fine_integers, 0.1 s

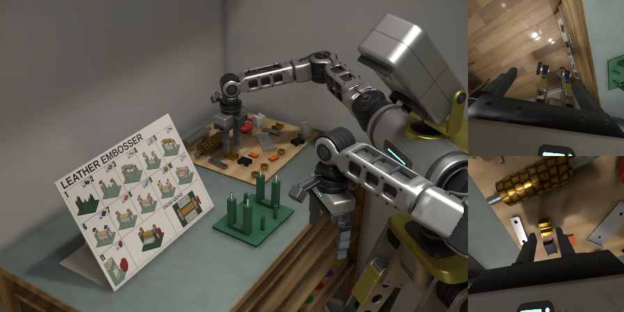R 322 -593 58, -1 0 -100, -86 -52 0, 39. L 369 165 264, 0 0 -100, 0 -100 0, 110. Base. Camera 862 1045 1045, -27 -81 -51, -95 32 -1
32200,-59320,5776,27348,-15421,-80,3910,36858,16477,26361,31407,23,15,11000,0,0,0

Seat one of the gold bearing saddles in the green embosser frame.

32216,-59266,3804,27323,-15485,-18,3910,36861,16442,26350,31410,24,8,11000,-7,0,-1
